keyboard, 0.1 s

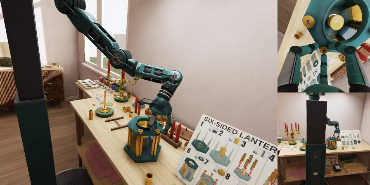R 121 370 576, 1 100 1, 71 -1 70, 31, tips 0 -24 152, 20 12 152, -21 12 153. Base. Camera 544, 3 33 95, 100 -9 0

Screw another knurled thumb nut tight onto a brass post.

-
